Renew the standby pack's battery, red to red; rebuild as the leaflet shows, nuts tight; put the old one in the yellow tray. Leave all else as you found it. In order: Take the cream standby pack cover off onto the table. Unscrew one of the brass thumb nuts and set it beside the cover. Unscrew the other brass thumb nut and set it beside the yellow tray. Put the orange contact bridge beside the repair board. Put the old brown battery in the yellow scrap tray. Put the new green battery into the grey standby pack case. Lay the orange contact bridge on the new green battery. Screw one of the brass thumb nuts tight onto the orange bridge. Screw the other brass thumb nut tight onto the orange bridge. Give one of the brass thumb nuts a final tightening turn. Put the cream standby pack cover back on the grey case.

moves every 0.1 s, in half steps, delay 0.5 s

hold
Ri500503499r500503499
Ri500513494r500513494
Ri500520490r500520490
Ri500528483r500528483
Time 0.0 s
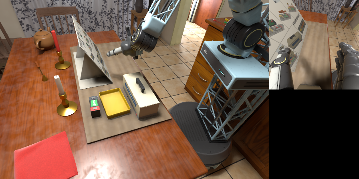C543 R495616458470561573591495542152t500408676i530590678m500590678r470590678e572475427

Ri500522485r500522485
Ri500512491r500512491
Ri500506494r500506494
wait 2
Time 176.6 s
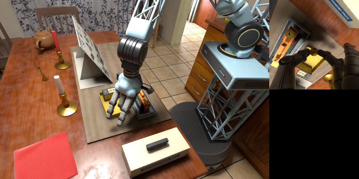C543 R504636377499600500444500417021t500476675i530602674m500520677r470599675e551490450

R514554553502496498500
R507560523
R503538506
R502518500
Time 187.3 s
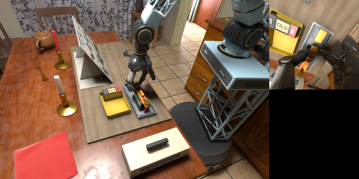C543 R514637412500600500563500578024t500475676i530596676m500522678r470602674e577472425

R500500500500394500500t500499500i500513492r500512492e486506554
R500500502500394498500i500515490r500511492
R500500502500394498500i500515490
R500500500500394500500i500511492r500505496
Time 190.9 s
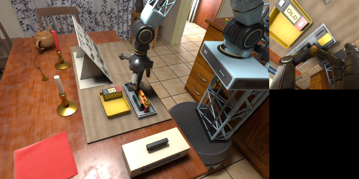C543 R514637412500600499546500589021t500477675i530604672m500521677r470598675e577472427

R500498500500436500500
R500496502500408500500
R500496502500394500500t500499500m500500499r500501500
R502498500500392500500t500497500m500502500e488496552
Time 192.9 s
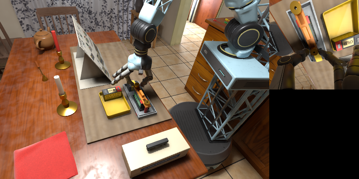C543 R514637412499600500400499495031t500472676i530624658m500526678r470623658e570474452

R500500500500474500500t500505498i500497502m500492497r500499500
Rt500510496i500493506m500485494r500496503
Rt500513495i500493506m500480493r500493506
Ri500492506m500481493r500493505
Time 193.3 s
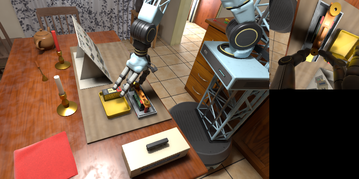C543 R514637412500600500430500428025t500475676i530625657m500524678r470623658e566478463

Rt500513495i500492506r500495504
R500500500500510500500i500492506r500495503
R500500500500524500500i500492505r500494504
R500498500500548500500i500492505
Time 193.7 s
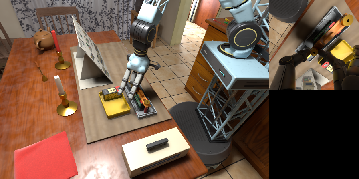C543 R514637412500600500451500413022t500477676i530622659m500522677r470619662e565479466

R500498500500578500500i500492505r500494504
R500500500500600500500t500512496i500492505e513484454
R500498500500608500500i500492504
R500498500500608500500
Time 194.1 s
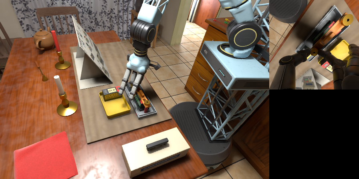C543 R514637412500600500448500414020t500477675i530612667m500521677r470611668e565479466

R500498500500608500500r500500499
R500500500500608500500i500497501r500501499
R500500500500606500500r500499500e513490456
R500498500500606500500r500496502
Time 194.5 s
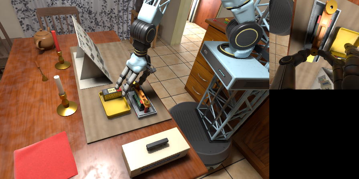C543 R514637412500600500414500449020t500477675i530603673m500521677r470605672e567476459

R500498500500606500500
R500500500500608500500
R500500500500608500500r500497501
R502498500500606500500
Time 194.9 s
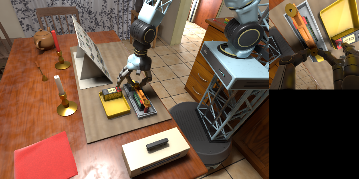C543 R514637412500600500403500524020t500477675i530597675m500521677r470603673e570474448

R502500500500606500500t500513495r500497501e514498458
R500500500500606500500r500497501
R500498502500608500500
R502498500500608500500
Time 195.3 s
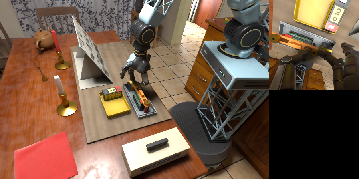C543 R514637412500600500446501584020t500477675i530595676m500521677r470600674e573472439

R502500500502606500500e511502457
R502500500502592500500
R500500502500566500500
Rt500506498m500491497
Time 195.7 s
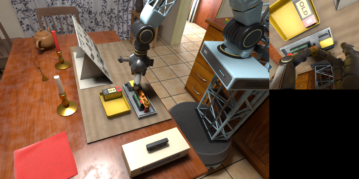C543 R514637412500600499519501598020t500477675i530595676m500521677r470596676e576472431

R500500502500492500500t500501500m500499500
R502498500500454500500t500499500m500501500
R502496500500420500500
R500496500500400500500t500499500m500501500
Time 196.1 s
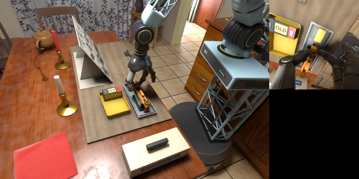C543 R514637412500600500580500560020t500477675i530595676m500521677r470595676e578472422

R500498500500392500500
R500500500500392500500t500498499m500502499
R500500502500392500500
R500498500500394500500m500502500e487500550
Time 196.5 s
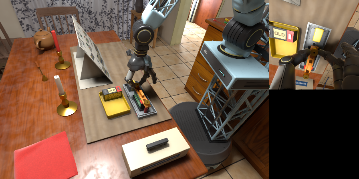C543 R514637412500600500580500560023t500476676i530595676m500522678r470595676e578472422

R500498500500394500500t500499500i500511494r500511494
R500500500500394500500t500499501i500517491r500517491
R500500500500392500500i500517490r500517490
R500500500500392500500i500516490m500501501r500515490
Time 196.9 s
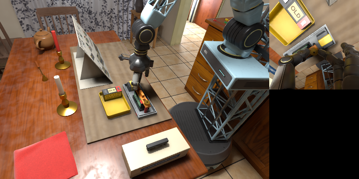C543 R514637412500600500519500598026t500474676i530595676m500524678r470595676e576472430

R500500502500394500500i500513490r500513490e484508554
R500502502500394500500i500510492
R500500502500394498500i500505496r500507495
R500500500500394498500r500504497
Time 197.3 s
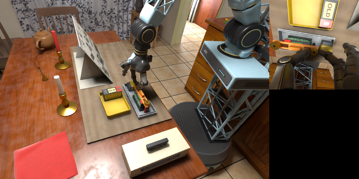C543 R514637412500600500446500584029t500473675i530604672m500525677r470603672e574472439

R500502500500394500500i500505496
R500504500500394500500t500504500m500496500
R500502500500394500500t500505500m500494500r500502498e480522558
R498500500500408500500t500505500
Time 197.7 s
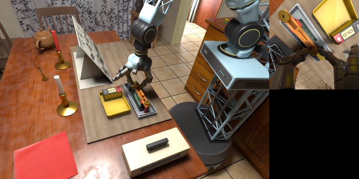C543 R514637412499600500403499524031t500472676i530619662m500526678r470620660e571473449

R498500502500432500500t500505500m500494500
R500500500500470500500t500505498i500501499m500492497r500502498
R502502498500508498500t500509496i500497502m500484493r500498501
R502500500500546498500t500513495i500493506m500479491r500494505
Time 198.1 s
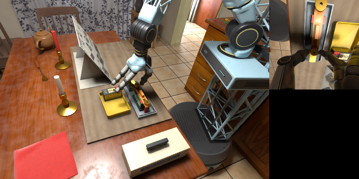C543 R514637412500600500413500450030t500473676i530624658m500526678r470621660e568476458

R500500500500580500500i500491507r500493506
R502498500500600500500t500513495i500493505m500479492r500494504
R502498500500608500500i500494504r500495503
R500500500500608500500i500494504r500496503e515486452
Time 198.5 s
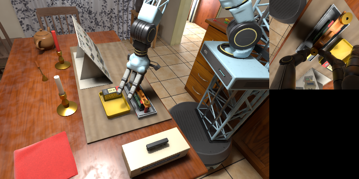C543 R514637412499600500448500415023t500476676i530623659m500522679r470622660e565479466

R500498500500608500500i500493504r500493504
R500498500500608500500
R500498500500608500500i500495503r500497502
R500498500500606500500i500495503r500496502
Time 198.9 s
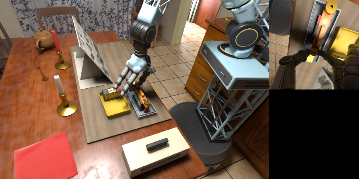C543 R514637412500600500414500449021t500477676i530612667m500521678r470612667e567476459

R500498500500606500500
R500500500500606502500i500497501r500498501e514494458
R500500500500608502500m500480492r500497501
R500498500500608500500
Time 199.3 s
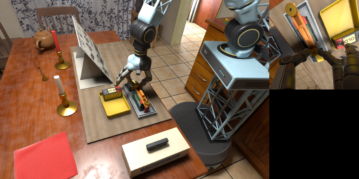C543 R514638412500600500403501523020t500477675i530605672m500521678r470604672e570474449

R500498500500606500500i500497501
R500498500500606500500i500496502r500496501
R500498500500606500500
R500500500500608500500
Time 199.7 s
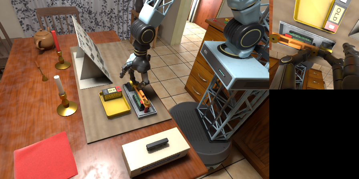C543 R514638412500600500446500584020t500477675i530600675m500521678r470601674e573472439

R500500500500608500500e512502458
R500498500500592500500
R500498502500566500500
R500498502500538500500
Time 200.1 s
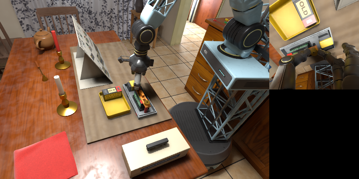C543 R514637412500600499519501598021t500477675i530597675m500521678r470598675e576472430

R500500502500516500500
hold
hold
R500498500502484500500t500510497i500499500m500485495
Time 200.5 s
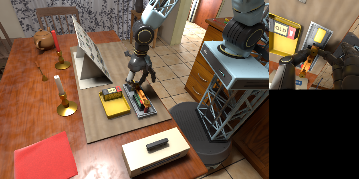C543 R514638412500600499580500560021t500477675i530595676m500521678r470595676e578472422

R502498500502464500500t500503499i500499500m500495498
R502498500500434500500t500499500i500501500m500501500
R500496502500408500500i500501500
R500496500500394500500t500499500
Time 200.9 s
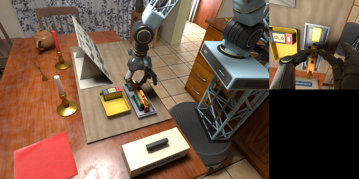C543 R514638412500600499589500545021t500477675i530595676m500521678r470595676e579472419

R502498500500392500500m500501500e488496552
R502498500500392500500t500498500i500502499m500503500r500502499
R498498502498394500500m500503500
R500500500500394500500t500498500
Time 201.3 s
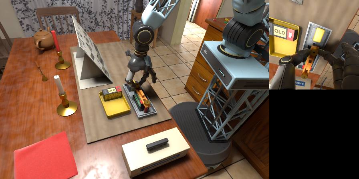C543 R514637412500600500576500565023t500476676i530595676m500522678r470595676e578472422

R500500500500394500500i500507496r500507497
R500500498500392500500i500516491r500514492
R500500500500392498500t500499500i500519488r500517490e484508554
R500500502500394498500i500516489r500516490
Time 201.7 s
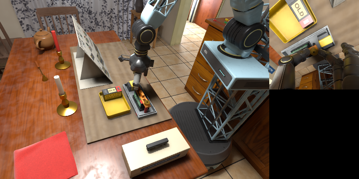C543 R514637412500600500510500600026t500474676i530596676m500523678r470595675e576472431

R500500502500394500500i500512491r500511492
R500500500500394500500i500508493r500509493
R500500500500394500500i500505495r500507494e482512554
R498502500500394500500i500503497
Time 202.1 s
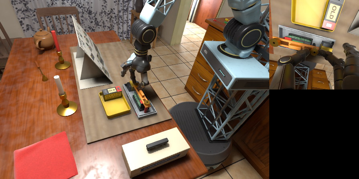C543 R514637412499600500438500579030t500472676i530604672m500526678r470602672e573472439

R500504502500392500500t500502500m500498500r500503497
R502504500500392498500t500505500m500495500r500502499
R500500500500398498500m500495500
R498500500500422500500t500505500m500495500
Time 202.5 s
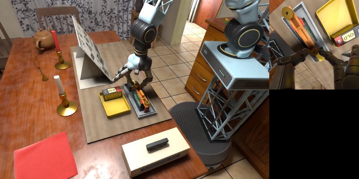C543 R514637412500600500401500514031t500472676i530621660m500526678r470619661e571474449

R500500500500450500500t500501499m500498499
R502500500500490500500t500505498i500497503m500491497r500498502e497506510
R500500500500526500500t500510496i500493506m500484494r500494505
R500500500500564500500t500514495i500493506m500479492r500491508
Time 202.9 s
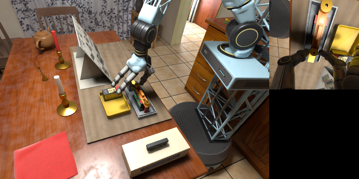C543 R514637412500600500419500441028t500473676i530624657m500524678r470624657e567477460

R500500500500592500500i500492506r500492507
R500500500500606500500i500492506m500480492r500492506
R500498500500608500500i500492506r500492506
R500500500500608500500i500492505r500494504e515486456
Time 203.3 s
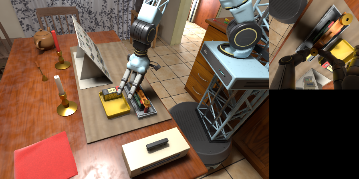C543 R514637412500600500447500415023t500475676i530624657m500522678r470625657e565479465

R502498500500608500500i500492505r500498501
R502500500500608500500i500492505
R502500500500606500500i500492505r500502499
R502498500500606500500i500492504
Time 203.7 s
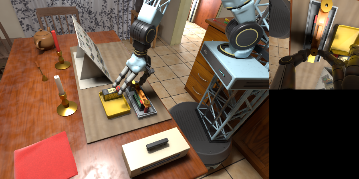C543 R514638412500600500409500458021t500477675i530615665m500521678r470615665e567476457

R502498500500606500500
R502500500500608500500
R502500500500608500500i500496501e512496458
R502500500500606500500
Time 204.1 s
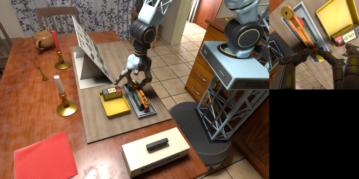C543 R514638412500600500406500533020t500477675i530605671m500521678r470604673e570474447

R502500500500606500500
R502498500500606500500
R502500500500608500500
R502500500500608500500
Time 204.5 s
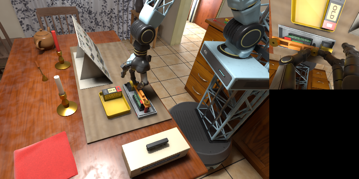C543 R514638412500600500454501589020t500477675i530597675m500521678r470607671e573472438

R502500500500602500500e512502458
R502500500500580500500
R502500500500550500500t500509497m500485495
R502500500502510500500t500503499m500495498r500501500
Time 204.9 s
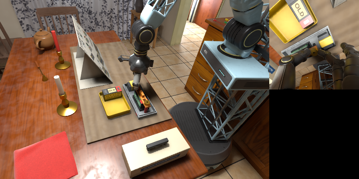C543 R514638412500600499528501596020t500477675i530594676m500521678r470607671e576472429

R502498500502474500500t500499500m500501500
R502498500500434500500
R500496500500408500500m500501500
R500496502500394500500t500499500r500499501e488496552
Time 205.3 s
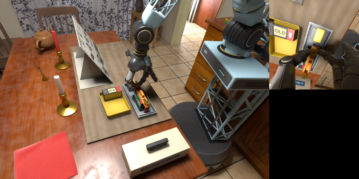C543 R514638412500600499583501555020t500477675i530594676m500521678r470607671e578472421

R500498500500392500500t500497500i500504498m500503500r500501500
R500500500500392500500m500503500r500502499
R500500500500392500500
R500500500500392500500i500511494r500508494
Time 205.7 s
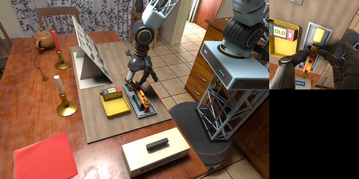C543 R514638412500600500576500565024t500475676i530594676m500523678r470607671e578472421

R500500502500394500500i500518490r500511492e486504552
R500500500500394500500
R500500500500394500500i500516489r500506495
R500500500500394498500r500505496
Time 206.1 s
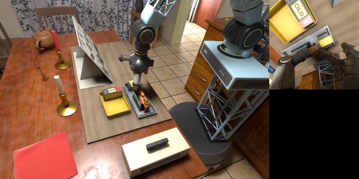C543 R514637412500600500510500599029t500473676i530596675m500525678r470608671e576472431

R500500500500394498500i500509493r500505496
R498500500500392500500
R500500502500392500500r500505496e484512554
R500502502500394500500r500505496
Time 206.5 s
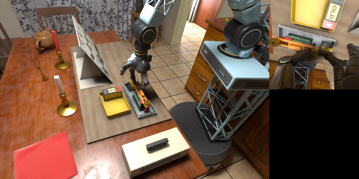C543 R514637412500600500438500579031t500472676i530612666m500526678r470615665e573472440

R500504502500394500500t500502500m500498500
R500502500500394500500t500505500m500495500
R500500500500398500500e482520554
R498500500500420500500t500505500m500495500
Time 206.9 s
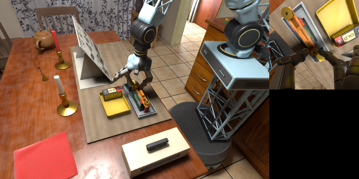C543 R514637412500600500401500514031t500472676i530624657m500526678r470620661e570474449

R500500500500448500500t500502500m500497499
R502500498500474500500t500506498i500496504m500489496r500496503
Rt500511496i500493506m500482493r500493506
Rt500513495i500493506m500480492r500493506
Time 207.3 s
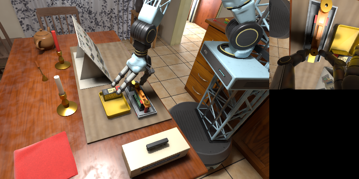C543 R514638412500600500419500442028t500473676i530625657m500524678r470624657e567477459

Rt500513495i500492506m500480492r500492506
Rt500513495i500492506r500492506
R500500500500510500500i500492506r500492506
R500500500500524500500i500492505r500492505
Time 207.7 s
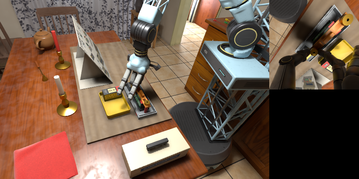C543 R514638412499600500450500413023t500476676i530624658m500522678r470624658e565479466

R500498500500548498500i500492505r500492505
R500500500500578498500i500493504r500492505
R500500500500600500500i500493504r500492505e515484454
R502498500500608500500
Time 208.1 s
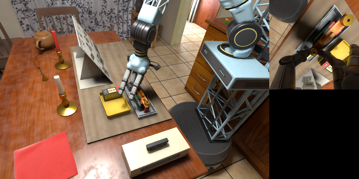C543 R514638412500600500450500413020t500477675i530615665m500521678r470614665e565479466

R500498500500608500500i500495503r500497501
R500500500500608500500
R502498500500606500500i500497501r500499500
R502498500500606500500i500499500r500497501
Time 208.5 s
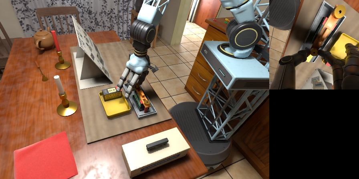C543 R514638412500600500425500434020t500477675i530605671m500521678r470605671e566478461

R502500500500608500500i500499500r500496502e513492456
R502500500500608500500i500498501r500496502
R502500500500606500500
R502500500500606500500
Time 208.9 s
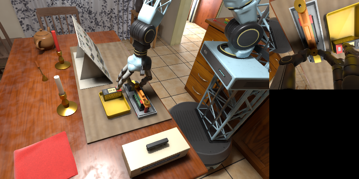C543 R514638412500600500400500505020t500477675i530599675m500521677r470599675e569474451

R502500500500608500500
R502500500500608500500
R502498500500606500500e512498458
R502498500500606500500
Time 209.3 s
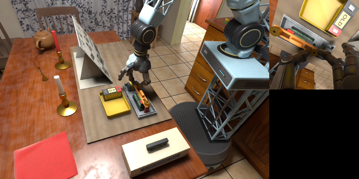C543 R514638412500600499438500579020t500477675i530597676m500521678r470595676e573472439

R502500500500606500500
R502500500500608500500
R502500500500592500500
R502500500500566500500
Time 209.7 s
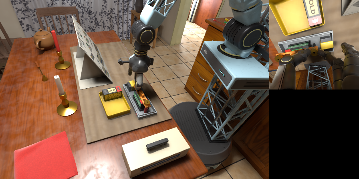C543 R514638412500600499500501600020t500477675i530596676m500521678r470595677e575472432

R502498500500538500500
R502498500500516500500
hold
hold
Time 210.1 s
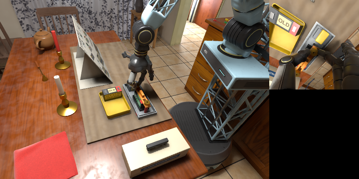C543 R514638412500600500569501572020t500477675i530596676m500521677r470595677e577472423

Rt500510497i500499500m500485495
Rt500503499m500495499
Rt500499500i500501500m500501500
Ri500501500
